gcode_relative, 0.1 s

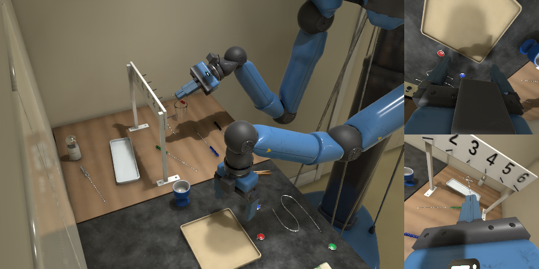R 502 -406 183, 91 -24 -35, -1 -84 54, 0. L 636 -50 66, 0 0 -100, 0 -100 0, 94. Base. Camera 1152 336 796, -56 -55 -62, -71 71 1

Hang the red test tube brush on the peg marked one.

T1 G91 G1 X8.1 Y16.4 Z0.8 A2.3 B-3.2 C1.3 S0.3
